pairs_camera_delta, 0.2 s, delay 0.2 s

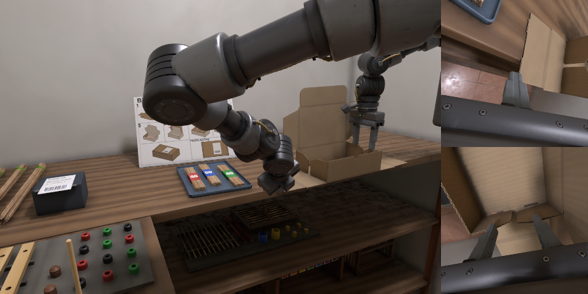R 525 -13 1033, 4 96 27, -38 -24 89, 61. L 174 122 831, 20 51 84, 78 -60 18, 0. Base. Camera 362, -4 -96 -26

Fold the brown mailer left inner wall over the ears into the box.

R: position x=+3 y=+12 z=+3 rotation rx=-0.4 ry=+0.0 rz=-0.3 grip=+2 | L: position x=+17 y=-5 z=+21 rotation rx=+4.0 ry=-2.1 rz=-2.2 | base forward=+0 left=+0 turn_left=+0.0
